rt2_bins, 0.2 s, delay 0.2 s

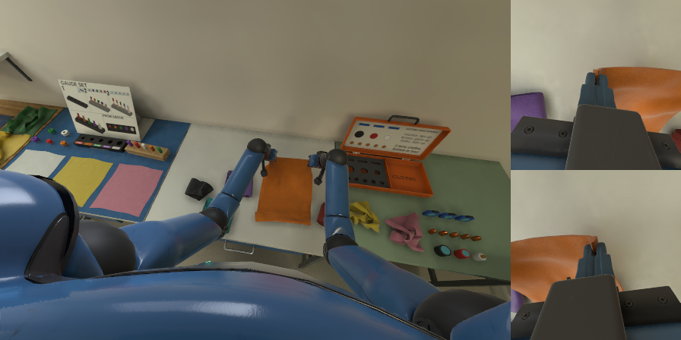R 645 -163 924, 45 21 -87, 9 -98 -19, 5. L 647 35 924, 45 -21 -87, -10 -98 19, 4. Base. Head 10 58. Camera 98 12 1688, 52 9 -85, 17 -98 0

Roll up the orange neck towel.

0 136 128 115 129 122 128 255 136 128 115 128 122 127 255 128 128 128 128 128
